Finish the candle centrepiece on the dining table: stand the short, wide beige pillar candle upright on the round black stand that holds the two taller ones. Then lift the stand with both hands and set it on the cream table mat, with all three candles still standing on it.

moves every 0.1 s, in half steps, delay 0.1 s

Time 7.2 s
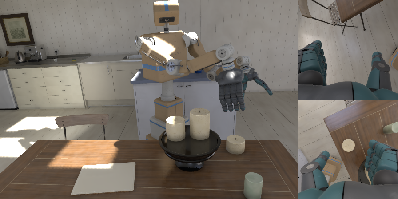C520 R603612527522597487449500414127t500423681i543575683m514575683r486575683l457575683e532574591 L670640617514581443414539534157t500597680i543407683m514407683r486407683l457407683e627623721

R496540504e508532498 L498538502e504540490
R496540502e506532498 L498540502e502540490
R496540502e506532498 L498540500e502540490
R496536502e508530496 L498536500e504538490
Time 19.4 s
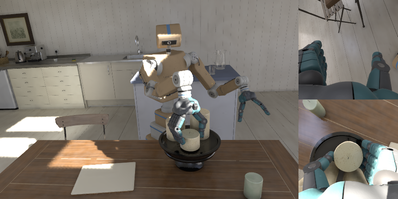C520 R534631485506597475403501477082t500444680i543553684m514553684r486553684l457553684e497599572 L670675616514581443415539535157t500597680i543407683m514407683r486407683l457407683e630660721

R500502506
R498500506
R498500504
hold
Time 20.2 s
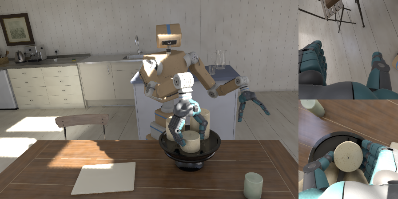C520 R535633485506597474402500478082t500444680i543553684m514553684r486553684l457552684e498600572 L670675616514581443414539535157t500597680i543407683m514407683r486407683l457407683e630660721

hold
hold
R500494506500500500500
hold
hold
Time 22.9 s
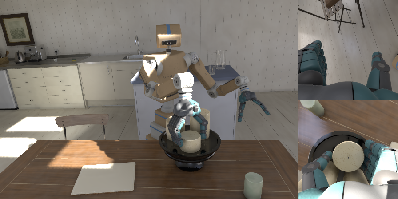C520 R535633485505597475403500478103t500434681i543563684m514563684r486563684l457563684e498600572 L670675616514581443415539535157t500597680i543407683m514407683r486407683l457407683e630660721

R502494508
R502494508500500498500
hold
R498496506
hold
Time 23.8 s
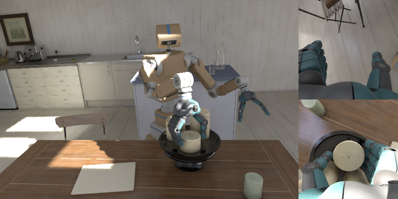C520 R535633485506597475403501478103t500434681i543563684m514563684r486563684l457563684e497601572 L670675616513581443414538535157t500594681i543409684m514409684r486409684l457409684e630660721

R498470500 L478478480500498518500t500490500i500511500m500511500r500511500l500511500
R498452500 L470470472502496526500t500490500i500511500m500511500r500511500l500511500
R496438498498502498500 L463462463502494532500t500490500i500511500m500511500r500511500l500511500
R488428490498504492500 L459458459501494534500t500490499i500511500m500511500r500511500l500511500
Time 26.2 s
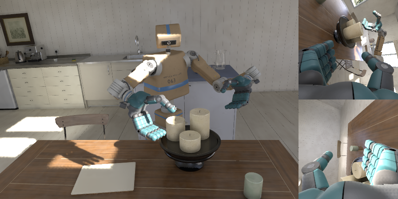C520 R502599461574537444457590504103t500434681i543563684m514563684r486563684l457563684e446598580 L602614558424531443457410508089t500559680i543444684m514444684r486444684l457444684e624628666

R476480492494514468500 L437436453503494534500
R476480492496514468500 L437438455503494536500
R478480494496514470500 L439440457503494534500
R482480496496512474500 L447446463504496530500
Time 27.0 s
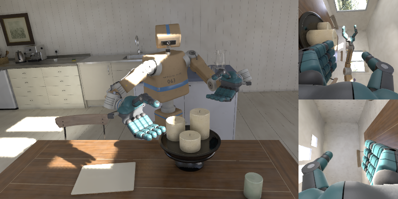C520 R494593456571506430496600504103t500434681i543563684m514563684r486563684l457563684e439603585 L579592541420501440498400500089t500559680i543444684m514444684r486444684l457444684e612622656

hold
R500494506500502500500
hold
hold
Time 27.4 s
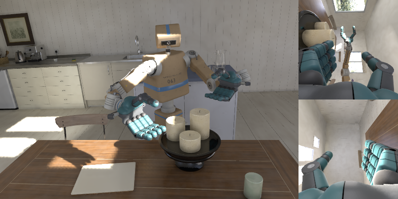C520 R494593456571505430497600504103t500434681i543563684m514563684r486563684l457563684e439603585 L578591540420500440500400500089t500559680i543444684m514444684r486444684l457444684e611622656

R498496508
R498500506 L500500504
R500506506e520516488 L500508504e500498492
R502518506e518528488 L500520504e502512490
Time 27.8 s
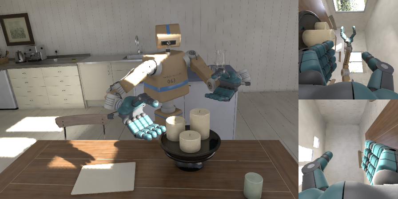C520 R493593456571505429497600504103t500434681i543563684m514563684r486563684l457563684e438604585 L578592540420500440500400500089t500559680i543444684m514444684r486444684l457444684e611623656

R500528506e516536488 L500530504e502524490
R500534504e516542488 L500536504e502530492
R500542506e516546488 L500542506e500536492
R500542506e514546490 L500542506e500536492
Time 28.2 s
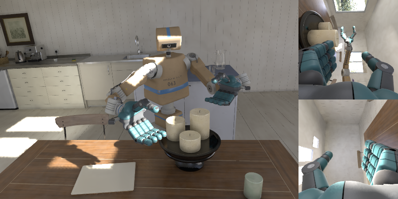C520 R494601456571505429497600504103t500434681i543563684m514563684r486563684l457563684e438612585 L578600540420500440500400500089t500559680i543444684m514444684r486444684l457444684e612632656

R498534506500500500500e514542488 L500536504e502532490
R498532506e514542488 L500534504e502532490
R500534506e514544488 L500536504e502534490
R500536506e512544490 L500536504e502536490
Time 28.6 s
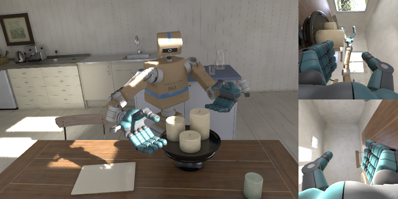C520 R494610456571506430496600505103t500434681i543563684m514563684r486563684l457563684e437618585 L578608540420500440500400500089t500559680i543444684m514444684r486444684l457444684e612640655

R498534506e512544490 L500534504e502536490
R498534506e512544488 L500536506e502536490
R500534506e512544488 L500536506502500500500e502536490
R500532506e512544490 L500534504e502536490
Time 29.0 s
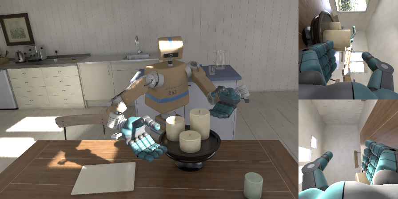C520 R494620456571506430496600505103t500434681i543563684m514563684r486563684l457563684e436628585 L579619540420500440500400500089t500559680i543444684m514444684r486444684l457444684e612653654

R498532506e510542490 L500534504e502536488
R498532506e510542490 L500534504e502536490
R500532506e510542490 L500532504e502536490
R500530506e510542490 L500532504e502536490
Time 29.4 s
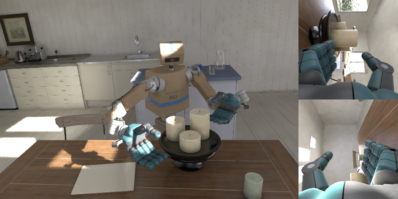C520 R494628456571506430497600505103t500434681i543563684m514563684r486563684l457563684e435635585 L579627540420500440500400499089t500559680i543444684m514444684r486444684l457444684e613663653

R498534506e510542490 L500536504e502538490
R498534506e510542490 L500534504e502538490
R498530506e508540490 L498530504e502538488
R500530508e506540490 L498530504e504540488
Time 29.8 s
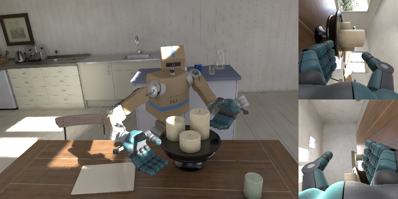C520 R494636456571506430496600505103t500434681i543563684m514563684r486563684l457563684e434640585 L579635540420501439500400499089t500559680i543444684m514444684r486444684l457444684e613671653

R498534508e506542492 L500536504e504542488
R498534508e506542492 L500538504e504544490
R498534508e506540492 L500536504e502544490
R498532508e504538492 L500534504e502542490
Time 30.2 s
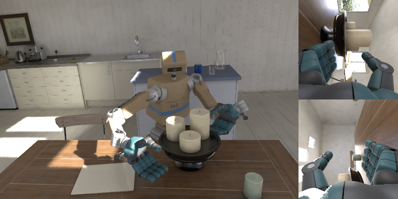C520 R494645456571506430496600505103t500434681i543563684m514563684r486563684l457563684e432646585 L579644540420501440500400499089t500559680i543444684m514444684r486444684l457444684e614684651

R498532510e504536492 L500532504e504542490
R498526510e502532494 L498528504e504542488
R498520510e502526494 L498520506498500500500e506538486
R496508510e504520494 L498510506e504524488
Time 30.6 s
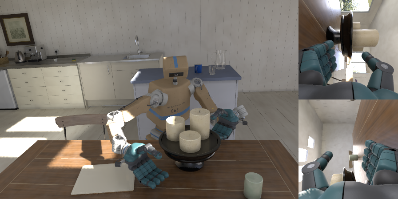C520 R494653456571506430496600505103t500434681i543563684m514563684r486563684l457563684e431650585 L578652540420500439500400499089t500559680i543444684m514444684r486444684l457444684e615695650

R496498512
L498494504
R498496514 L500496504
hold
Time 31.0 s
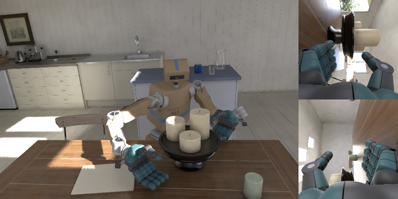C520 R494653456571505430497600504103t500434681i543563684m514563684r486563684l457563684e430649585 L578652541420500439500400500089t500559680i543444684m514444684r486444684l457444684e615696649

hold
E500499
E499486
E497459
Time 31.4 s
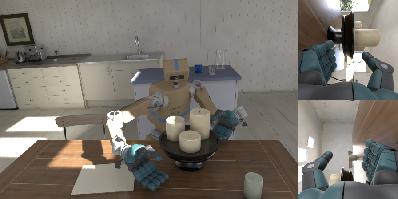C520 R494654456571506430497600504103t500434681i543563684m514563684r486563684l457563684e430649585 L578652540420500439500400500089t500559680i543444684m514444684r486444684l457444684e615696649

E494431
E493416
E494424
E496450
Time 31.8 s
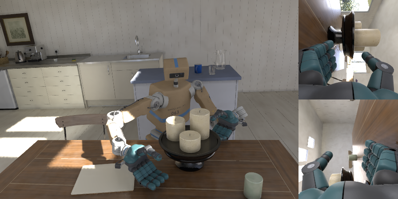C520 R494654456571506430496600504103t500434681i543563684m514563684r486563684l457563684e430649585 L578652540420500439500400500089t500559680i543444684m514444684r486444684l457444684e615696649

hold
hold
hold
hold
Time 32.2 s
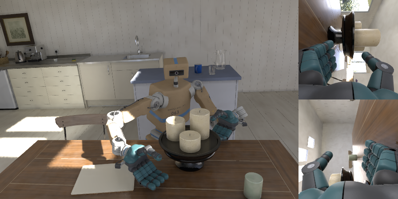C520 R494654456571506430496600505103t500434681i543563684m514563684r486563684l457563684e430649585 L578652540420500439500400500089t500559680i543444684m514444684r486444684l457444684e615696649

hold
hold
R502494514498496500500t500502500i500497500m500497500r500497500l500497500 L494496500t500497500i500503500m500503500r500503500l500503500
R508494520498492500500t500508500i500491500m500491500r500491500l500491500 L486496498i500501500m500501500r500501500l500501500
R518494526500486500500t500502500i500499500m500499500r500499500l500499500 L476496492498502500500t500488500i500505500m500505500r500505500l500505500
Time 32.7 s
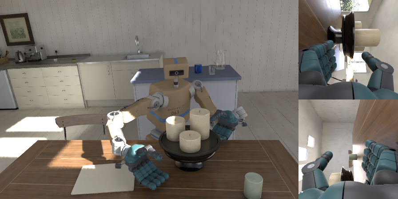C520 R495654457573505432496600504100t500435681i543560684m514560684r486560684l457560684e431650585 L577652540420500440500400500087t500558680i543445684m514445684r486445684l457445684e614696649

R529492533500478500500t500512500i500496500m500496500r500496500l500496500 L468496489498504500500t500497500i500503500m500503500r500503500l500503500
R535494541498474498500t500503500i500497500m500497500r500497500l500497500 L460496485500506500500t500490500i500505500m500505500r500505500l500505500
R535494545498470498500t500504500i500495500m500495500r500495500l500495500 L458496485500508500500t500501500i500501500m500501500r500501500l500501500
R533494549498468498500t500504500i500495500m500495500r500495500l500495500 L462496485500510500500
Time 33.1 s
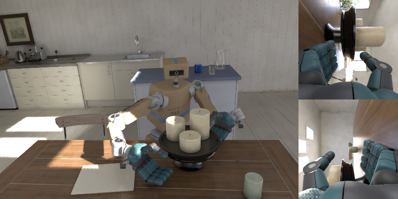C520 R502653464584505446496600503089t500441681i543556684m514556684r486556684l457556684e434654582 L569652536418500443500400501076t500551681i543449684m514449684r486449684l457449684e610693645

R531494549498468500500t500509500i500497500m500497500r500497500l500497500 L464496485500510500500
R527496550498470500500t500520498i500493500m500493500r500493500l500493500 L468498485500510500500
R523496552498472500500t500501500i500499500m500499500r500499500l500499500 L472498487500508500500
R517498550498472498500 L476498490500508500500
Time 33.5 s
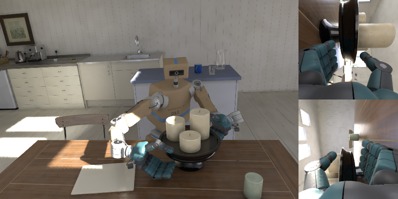C520 R508654474594504467496600502073t500452680i543551684m514551684r486551684l457551684e438658579 L561653532414499450500400500079t500553681i543449684m514449684r486449684l457449684e608686641

R513496546498474498500 L480498492500506500500t500501500
R511498540498478500500 L484498494500504500500
R509496538498480500500 L486498496
R505496532500484500500 L490498498500502498500
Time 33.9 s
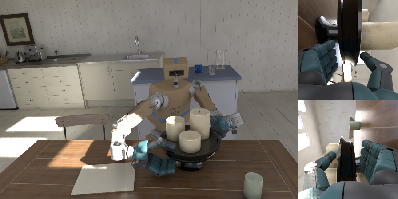C520 R511654482599504483496600500081t500445681i543552684m514552684r486552684l457552684e442660576 L557653530412499453501400501079t500554681i543449684m514449684r486449684l457449684e606682639

R502496526500488500500 L494498500
R500496518 L498496502500500500500
R500494514498496500500 L498496504
hold
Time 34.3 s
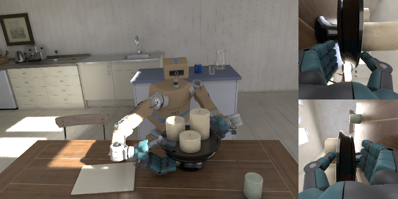C520 R511654485599504489496600500082t500445681i543552684m514552684r486552684l457552684e444660575 L556653529411500454500400500079t500554681i543449684m514449684r486449684l457449684e606681638

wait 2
Rt500502500i500497500m500497500r500497500l500497500 Lt500497500i500503500m500503500r500503500l500503500
Rt500505500i500495500m500495500r500495500l500495500 Lt500495500i500505500m500505500r500505500l500505500
hold
Ri500495500m500495500r500495500l500495500 Lt500495500i500505500m500505500r500505500l500505500
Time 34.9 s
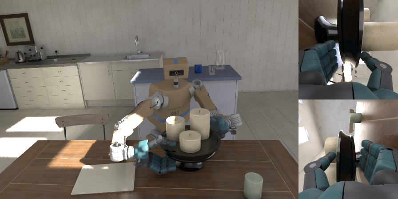C520 R511654485599504490496600500077t500447681i543549684m514549684r486549684l457549684e444660575 L556653529411500453500400500074t500552681i543452684m514452684r486452684l457452684e606681638

Rt500505500i500495500m500495500r500495500l500495500 Lt500495500i500505500m500505500r500505500l500505500
Rt500505500i500495500m500495500r500495500l500495500 Lt500495500i500505500m500505500r500505500l500505500
Rt500505500i500495500m500495500r500495500l500495500 Lt500495500i500505500m500505500r500505500l500505500
Rt500505500i500495500m500495500r500495500l500495500 Lt500495500i500505500m500505500r500505500l500505500
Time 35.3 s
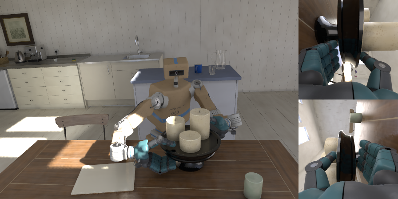C520 R511654485599504490496600500067t500451681i543544684m514544684r486544684l457544684e444660575 L556653529411500453500400500065t500547681i543457684m514457684r486457684l457457684e606681638

Rt500505500i500495500m500495500r500495500l500495500 Lt500495500i500505500m500505500r500505500l500505500
Rt500505500i500495500m500495500r500495500l500495500 Lt500495500i500506500m500506500r500506500l500506500
Rt500505500i500495500m500495500r500495500l500495500 Lt500495500i500506500m500506500r500506500l500506500
Rt500505500i500494500m500494500r500494500l500494500 Lt500495500i500506500m500506500r500506500l500506500
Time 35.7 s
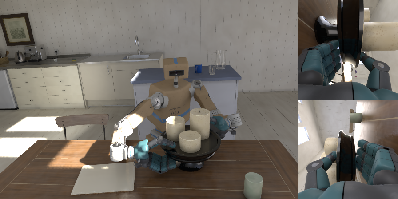C520 R511654485599504490496600500057t500456681i543539684m514539684r486539684l457539684e444660575 L556653529411500453500400500055t500543681i543463684m514463684r486463684l457463684e606681638

Rt500506500i500494500m500494500r500494500l500494500 Lt500500499i500500499m500500499r500500499l500506500
Rt500506500i500494500m500494500r500494500l500494500 Ll500506499
Rt500506500i500494500m500500499r500499500l500499500 Ll500506499
Rt500501500i500494500m500501500 Ll500506500
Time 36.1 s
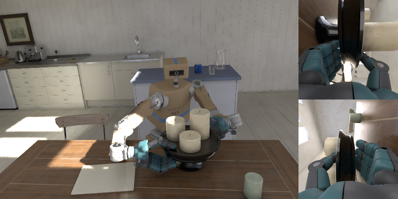C520 R511654485599504490496600500049t500460681i543534684m514534684r486534684l457534684e444660575 L556654529411500453500400500054t500543680i543464683m514464683r486464683l457464683e606681638

Rt500500499i500494499 Ll500505500
R500494508
hold
Ll500501500
Lt500490498i500504499m500504499r500504499l500504499
Lt500480495i500509498m500509498r500509498l500509498
Rt500510498i500495499m500495499r500495499l500495499 Lt500472492i500513497m500513497r500513497l500513497
Rt500520494i500490497m500490497r500490497l500490497 Lt500475493
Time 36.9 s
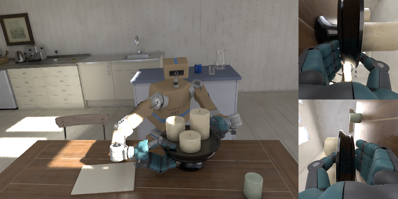C520 R511654485599504490496600500049t500459680i543534684m514534684r486534684l457534684e444660575 L556653529411500453500400500049t500539679i543464683m514464683r486464683l457464683e606681638

Rt500529491i500486496m500486496r500486496l500486496 Lt500475493i500514497m500514497r500514497
hold
Lt500477494
hold
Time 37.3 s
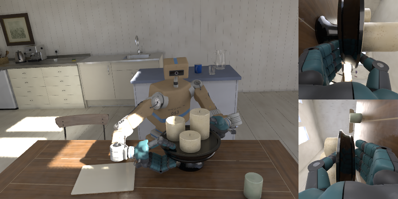C520 R512654485599504490496600499046t500461680i543533683m514533684r486533684l457533683e444660575 L556653529412502453499400498047t500538679i543465683m514465683r486465683l457465683e606680638

hold
R498492508 L502494506
R498488508 L502492506
R498484508 L502486508
R500476508 L502478508
R500468510 L504470508
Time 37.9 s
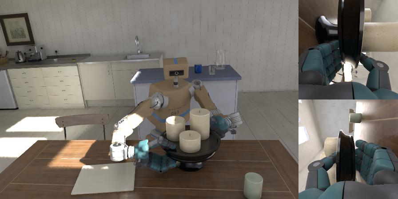C520 R512654485599505490495600500046t500462679i543533684m514533684r486533684l457533684e443660576 L556653529412503454498400498047t500537679i543465683m514465683r486464683l457465683e606680638

R502460512 L504460512
R504456516 L506454518t500480494i500516496m500516496r500516496l500514497
R506458520t500524492m500484496r500484496l500485496 L508454522t500479494i500514497m500514497r500514497l500514497
R508462520 L510458522
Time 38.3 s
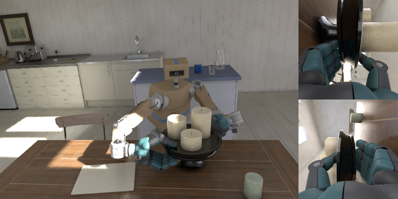C520 R513650486599506490494600499046t500463679i543534684m514534684r486534684l457534684e441656577 L558649529411502454499400497046t500535679i543463684m514463684r486463684l457463684e608679638

R510470518 L512466518
R506476516 L510472516
R502482514
L500482510
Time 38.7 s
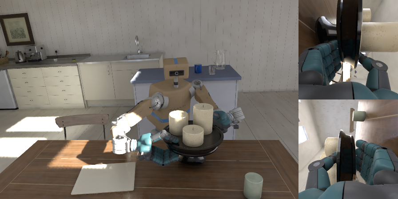C520 R516647488599506490494600499046t500463679i543534684m514534684r486534684l457534684e439655578 L560646531411502454499400497046t500534679i543462684m514462684r486462684l457462684e609679638

hold
hold
hold
R498480510 L500480510
R496468510500500494500e524510486 L498468510e498472498
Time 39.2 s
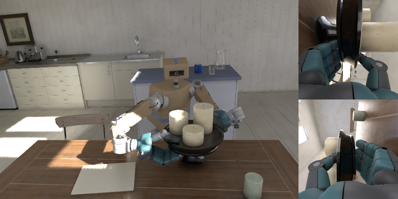C520 R516647488599505490494600500046t500463679i543534684m514534684r486534684l457534684e439655578 L561646531411503454499400497046t500534679i543462684m514462684r486462684l457462684e610679638

R494450510e528496485 L496450510e496450500
R494436512e530486485 L496436512490500502500e494434502
R496432512e532480485 L498432512e496428502
R498438508e534480483 L500438510e496428502
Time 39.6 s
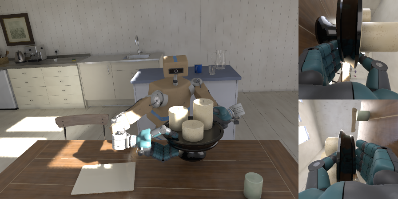C520 R515638488599504490495600499046t500463679i543534684m514534684r486534684l457534684e440648578 L560637532411503454498400498046t500534679i543462684m514462684r486462684l457462684e609668639

R498444506500500496500e536480483 L500442508e494430502
R498450506e534480485 L500450508e494432502
R498448508e534476485 L498448508e494430502
R498446510e534474485 L498446510e494430502
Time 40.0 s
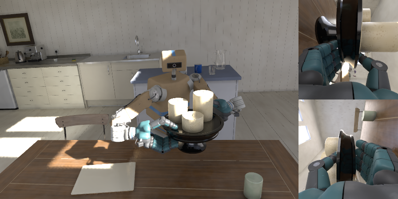C520 R515628488599504490496600499046t500463679i543534684m514534684r486534684l457534684e442640578 L560627532411503454498400498046t500534678i543462684m514462684r486462684l457462684e608655640

R498448510e534472485 L498446512e494430500
R498450508e536472485 L500448510e494426500
R498452506e536470485 L500452508494500504500e492426500
R500462506502500498500e536472487 L500460510e492430500
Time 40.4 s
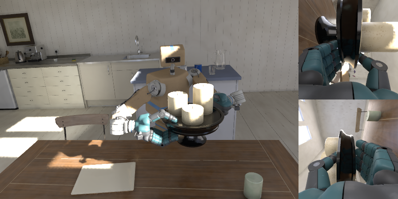C520 R515619488599504490496600498046t500463679i543534684m514534684r486534684l457534684e444632578 L560618532411503454498400498046t500534679i543462684m514462684r486462684l457462684e608643642

Re534488487 Le492454500
hold
L500492510494500504500
hold
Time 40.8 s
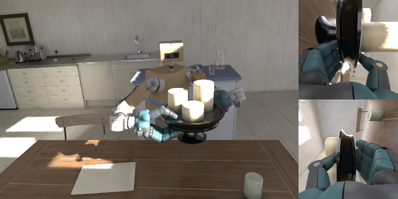C520 R516617488599505490495600499046t500463679i543534684m514534684r486534684l457534684e446630578 L560616532412503453498400497046t500534678i543462684m514462684r486462684l457462684e607639643

hold
hold
R500488512 L500486514
R504490510 L504488514
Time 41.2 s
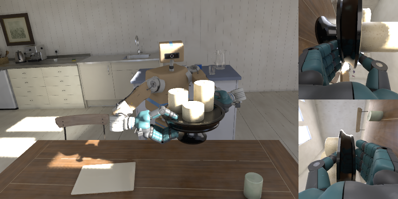C520 R516616488599505490495600499045t500463679i543534684m514534684r486534684l457534684e445630578 L561616532411503454498400498046t500534679i543462684m514462684r486462684l457462684e607639643

R512492512 L512490516
R520492516 L520490520494498504500
R530492517500498496500 L528492525
R538492519500496496500 L532492527492496504500
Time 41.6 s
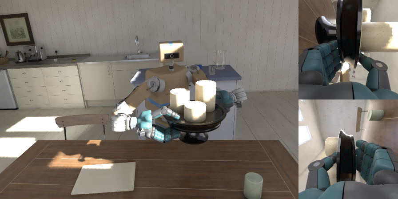C520 R520617489599505490495600499045t500463679i543534684m514534684r486534684l457534684e446631578 L564617533412503452499400497046t500534679i543462684m514462684r486462684l457462684e610642644

R546496519500496496500 L541494529492496504500
R554500521502496496500 L547498531492496504500
R560500521502496496500 L553498531492496504500
R562502521500494496500 L555500531494494502500
